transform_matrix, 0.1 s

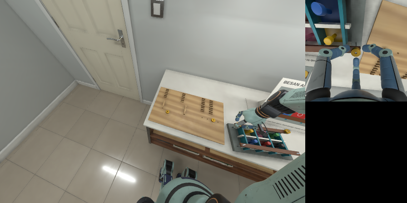R 414 -187 884, 1 0 -100, 31 95 0, 37, tips 0 -26 147, 23 13 146, -23 13 146. Base. Head 19 58. Camera 40 233 1473, 51 18 -84, 33 -94 0
matrix: -0.952 0.306 0.006 0.414 0.306 0.952 -0.005 -0.187 -0.007 -0.003 -1.000 0.884; gripper: 0.037; thumb: 0.000 -0.026 0.147; index: 0.023 0.013 0.146; middle: -0.023 0.013 0.146
base: 0.000 0.000 0.000
head: 0.337 1.004

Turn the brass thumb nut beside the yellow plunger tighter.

matrix: -0.951 0.308 0.006 0.414 0.308 0.951 -0.005 -0.187 -0.007 -0.003 -1.000 0.885; gripper: 0.030; thumb: 0.000 -0.021 0.147; index: 0.020 0.011 0.146; middle: -0.019 0.011 0.146
